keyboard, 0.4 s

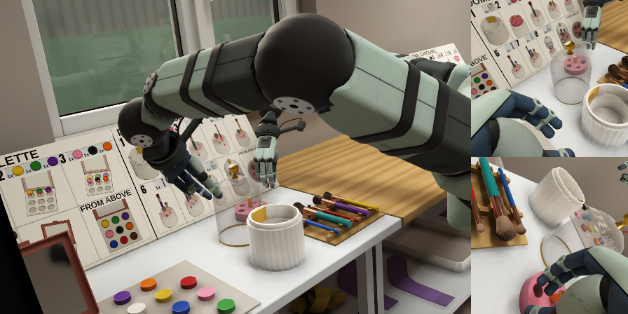R 46 394 1100, 0 100 -1, -34 -1 -94, 22, tips 13 22 105, 20 57 105, 5 56 105, -8 34 56. L -73 267 724, 59 80 9, 42 -21 -88, 22, tips 13 -22 105, 20 -57 105, 5 -57 105, -9 -34 56. Base. Camera 469, -3 28 96, 99 12 0

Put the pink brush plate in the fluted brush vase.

R> a44 r7 s21 q1 j1 x1 L> x1
